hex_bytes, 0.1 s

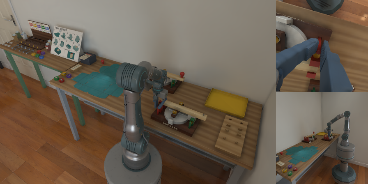R 106 878 956, -1 100 2, -83 -2 56, 10. Base. Camera 987, -1 62 78, 100 2 0

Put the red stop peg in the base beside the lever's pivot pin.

8017FB7FA8017F8800FFA800800800
